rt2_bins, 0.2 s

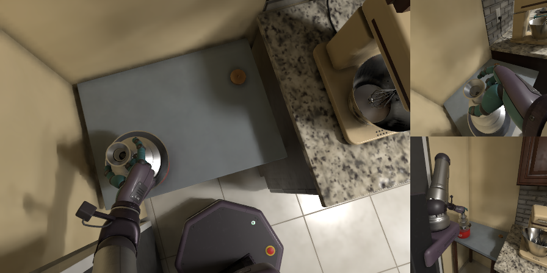R 513 64 1093, 77 13 -62, 17 -99 0, 53, tips 10 1 124, 21 93 125, 7 46 63, -10 43 56, -22 42 51. Base. Camera 345 -60 1803, 15 -9 -98, -52 -85 0

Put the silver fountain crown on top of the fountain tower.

0 117 125 139 128 128 128 116 128 128 128 128 128 128 128 128 128 128 128 128 128 128 128 128 128 128
